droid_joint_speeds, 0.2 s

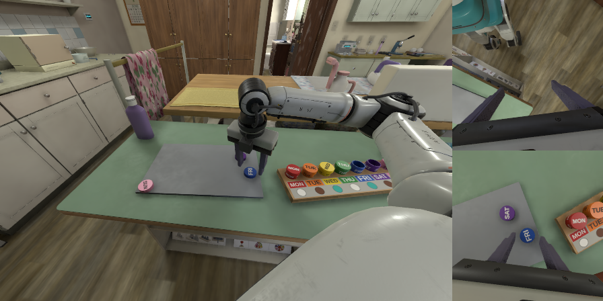R joints 87 62 -79 121 -97 104 121, 405 -303 990, 8 -17 -98, -89 -45 0, 65. L joints 130 55 -97 105 120 -109 53, 380 270 1181, 0 0 -100, 0 100 0, 128. Torso joints 383. Head -32 40. Camera 142 -44 1362, 65 -40 -64, -52 -85 0

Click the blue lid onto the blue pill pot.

[-0.02, 0.09, 0.02, 0.09, -0.04, -0.09, -0.51, 0.49, 0.00, 0.00, 0.00, 0.00, 0.00, 0.00, 0.00, 0.00, 0.000, 0.00, 0.00]
